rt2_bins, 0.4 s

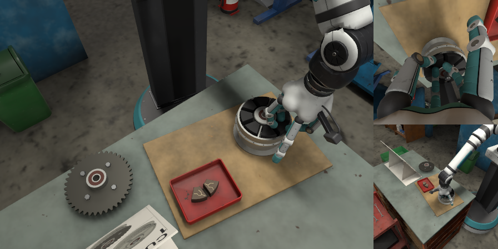R 658 20 102, -12 -13 -98, -88 -45 16, 21, tips 0 -12 145, 91 -30 145, 15 19 147, -12 15 146, -93 -30 144. Base. Camera 924 -315 674, -52 18 -83, 38 92 -4

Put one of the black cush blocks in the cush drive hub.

0 128 128 129 128 128 128 224 128 121 132 128 128 128 135 135 132 122 134 131 127 128 128 128 128 128
